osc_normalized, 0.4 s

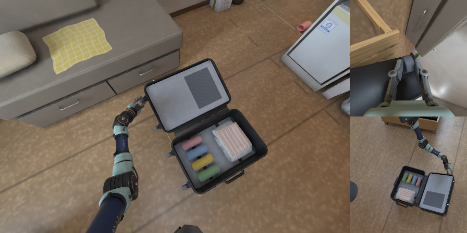R 346 487 440, 73 45 -51, -9 80 59, 28. Base. Camera 237 42 1210, 24 27 -93, 75 -66 0

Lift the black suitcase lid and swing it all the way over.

[-0.001, -0.025, -0.386, -0.194, 0.243, 0.123, 1.00, 0.000, 0.000, 0.000]
